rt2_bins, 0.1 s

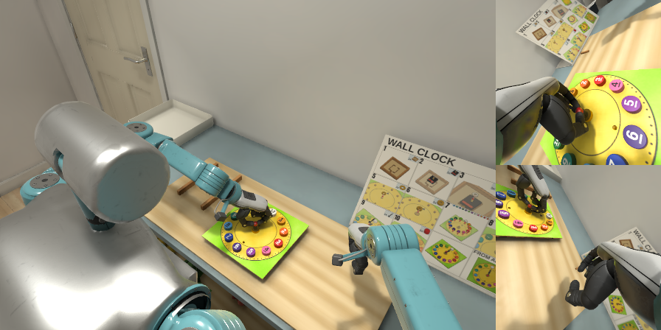R 477 -303 148, 0 0 -100, 82 57 0, 12, tips 17 28 107, 18 66 108, 7 43 74. L 477 -8 60, 1 -1 -100, -82 58 -1, 1, tips 17 -35 105, 19 -57 107, 6 -45 63. Base. Camera -8 -421 801, 58 52 -62, 64 -77 -4

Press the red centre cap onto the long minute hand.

0 128 128 128 128 128 128 224 128 128 128 128 128 128 128 128 128 128 128 128 128 128 128 255 128 128 128 128 128 128 128 128 128 128 128 128
